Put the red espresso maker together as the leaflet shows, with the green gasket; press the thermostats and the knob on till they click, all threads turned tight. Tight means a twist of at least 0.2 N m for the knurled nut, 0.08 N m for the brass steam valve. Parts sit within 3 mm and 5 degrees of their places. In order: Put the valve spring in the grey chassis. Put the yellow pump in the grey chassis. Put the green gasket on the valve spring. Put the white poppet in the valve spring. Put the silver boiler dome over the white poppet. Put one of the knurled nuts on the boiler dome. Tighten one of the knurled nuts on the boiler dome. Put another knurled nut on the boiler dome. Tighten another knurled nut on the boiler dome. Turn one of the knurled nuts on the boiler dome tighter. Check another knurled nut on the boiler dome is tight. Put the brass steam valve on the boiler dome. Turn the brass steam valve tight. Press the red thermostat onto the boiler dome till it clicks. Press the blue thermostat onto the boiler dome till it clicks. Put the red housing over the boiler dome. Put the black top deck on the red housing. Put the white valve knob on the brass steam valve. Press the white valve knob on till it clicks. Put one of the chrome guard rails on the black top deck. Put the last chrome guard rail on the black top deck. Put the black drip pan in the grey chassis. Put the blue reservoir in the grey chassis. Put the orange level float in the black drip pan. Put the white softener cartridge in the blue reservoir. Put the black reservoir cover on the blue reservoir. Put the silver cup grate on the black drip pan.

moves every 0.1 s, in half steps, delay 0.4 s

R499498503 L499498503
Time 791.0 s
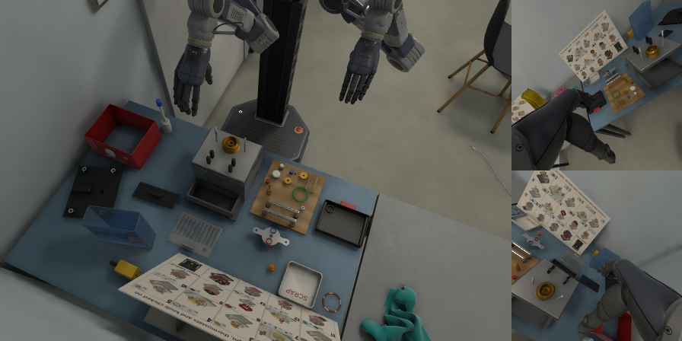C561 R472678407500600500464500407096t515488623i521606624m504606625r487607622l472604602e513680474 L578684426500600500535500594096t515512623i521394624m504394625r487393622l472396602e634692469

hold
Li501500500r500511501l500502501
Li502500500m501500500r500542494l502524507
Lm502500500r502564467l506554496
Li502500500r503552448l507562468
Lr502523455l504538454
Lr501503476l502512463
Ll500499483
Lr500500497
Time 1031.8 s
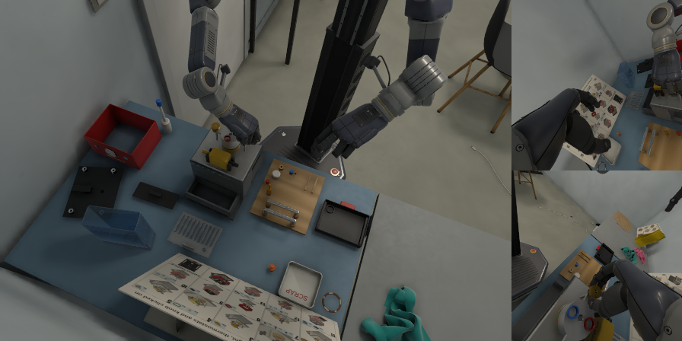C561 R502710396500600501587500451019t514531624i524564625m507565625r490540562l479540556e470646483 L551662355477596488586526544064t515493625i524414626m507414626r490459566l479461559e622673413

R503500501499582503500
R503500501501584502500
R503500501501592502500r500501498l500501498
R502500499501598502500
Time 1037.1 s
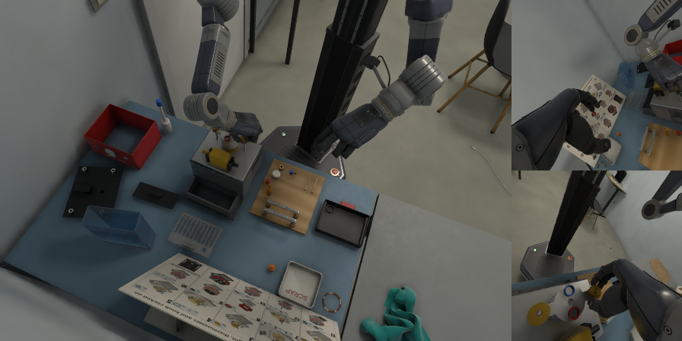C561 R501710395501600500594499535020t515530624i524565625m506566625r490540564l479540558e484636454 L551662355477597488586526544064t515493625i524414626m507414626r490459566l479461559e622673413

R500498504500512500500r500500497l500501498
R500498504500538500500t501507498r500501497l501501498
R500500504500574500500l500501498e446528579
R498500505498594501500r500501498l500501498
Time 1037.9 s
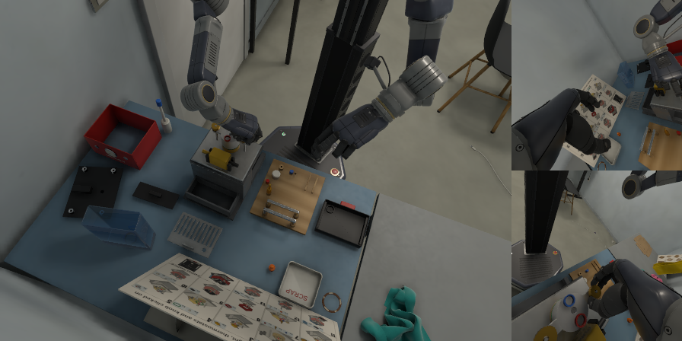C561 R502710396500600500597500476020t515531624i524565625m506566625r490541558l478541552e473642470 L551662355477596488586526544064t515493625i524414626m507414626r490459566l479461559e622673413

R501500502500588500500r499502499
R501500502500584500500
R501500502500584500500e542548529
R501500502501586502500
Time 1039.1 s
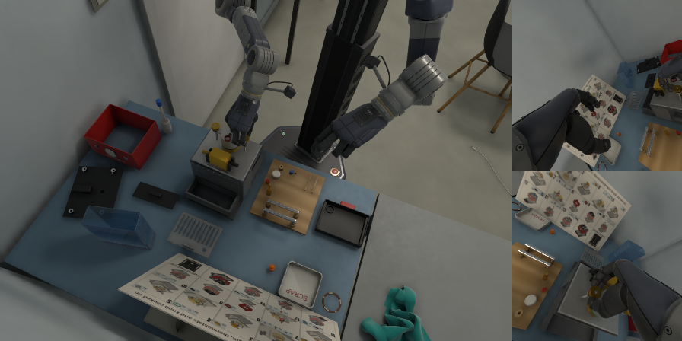C561 R502710395502600500427501432019t513530624i523563624m506564625r490543556l478542551e494669489 L551662355477597488586526544064t515493625i524414626m507414626r490459566l479461559e622673413

R501498502t508511498i500498500
hold
Rt506510498m500496498
Rt502504499i500499499m500498499
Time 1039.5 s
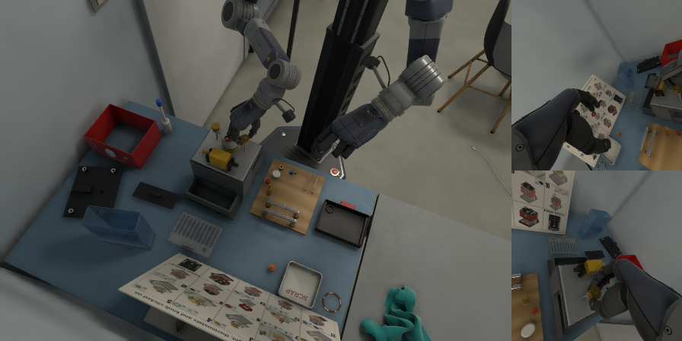C561 R502710395501600500406500465019t512530624i523564625m506564625r490543556l478542551e498667478 L551663355477597488586526544064t515493625i524414626m507414626r490459566l479461559e622673413

R500500500t499500500i500501500m500501500
Rt499498500i500502500m500502500
Rt500497499i500504500m500503500
Ri500503500m500503500
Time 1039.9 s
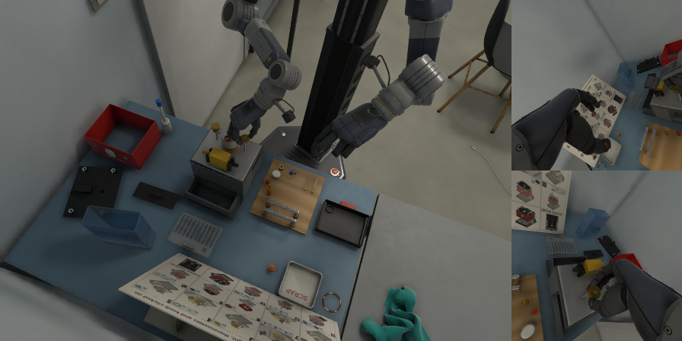C561 R502710395500600500406500465020t513529624i524564625m506564625r490543556l478542551e498667477 L551662355477597488586526544064t515493625i524414626m507414626r490459566l479461559e622673413

Rt500498500i500501500
Rt500499500m500502500
Rt502499501i500501500r500499502l500499501
Rr500498506l501498505
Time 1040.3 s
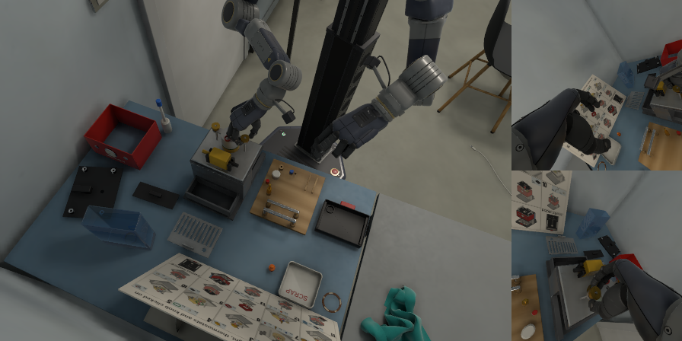C561 R502710394500600500406500465026t512526623i524567625m506568625r490543556l478542551e498667477 L551662355477597488586526544064t515493625i524414626m507414626r490459566l479461559e622673413

Rr500498504l500498504
R501500502500494500500t501500500
R501498502500484500500t501500500r500500502l500500502
R500498504500460500500
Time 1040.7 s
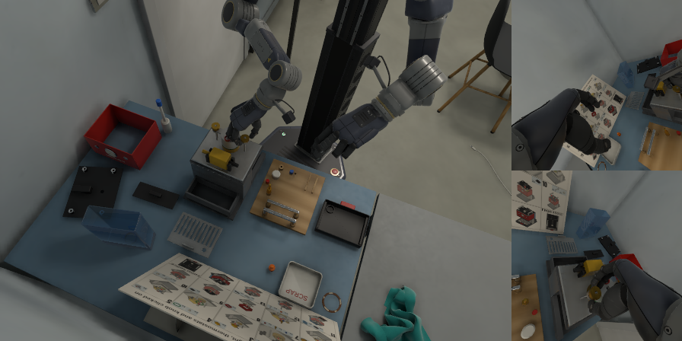C561 R502710395500600500406500465029t513525624i524568625m506569625r490542558l478541552e498667477 L551662355477597488586526544064t515493625i524414626m507414626r490459566l479461559e622673413

R498500505500432500500
R499500507500418500500r500500502l501500502e475508569
R501498506499414498500r500500502
R500498504499414498500i500501501r500500502e461490552
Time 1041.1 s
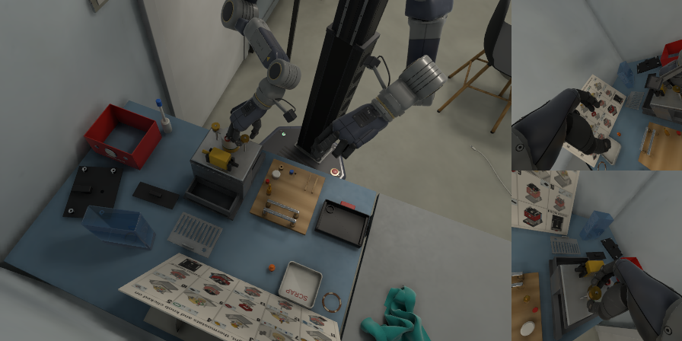C561 R503710394500600501413501451029t514525624i524568625m506569625r490541562l478540556e497668481 L551662355477597488586526544064t515493625i524414626m507414626r490459566l479461559e622673413

R499498503497416499500r500500502l500500501
R498498504497444499500
Rl500499501
R501500502500496500500r500499501
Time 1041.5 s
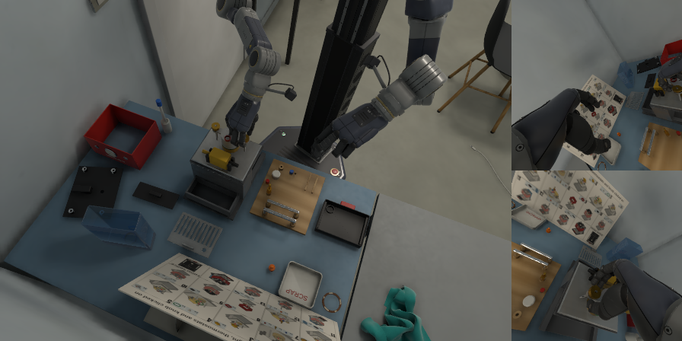C561 R503710395500600501461501408029t514525624i524568625m506569625r490541564l479540558e490668494 L551662355477596488586526544064t515493625i524414626m507414626r490459566l479461559e622673413

hold
Rt501503500i500496500m500498500
Rt501505500i500493500m500495500
hold
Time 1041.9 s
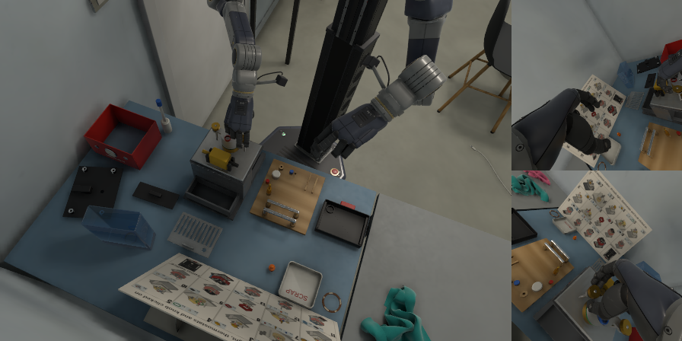C561 R502710395500600500485500401029t514525624i524569626m506569625r490541566l478539559e486666497 L551662355477597488586526544064t515493625i524414626m507414626r490459566l479461559e622673413

R501498502500502500500t500504500i500493499m500495500
Rt500500499i500497499m500499500
Rt501510497i499494498m500496498r500500499
Rt502521493i498489496m499491496r500500497l501501498
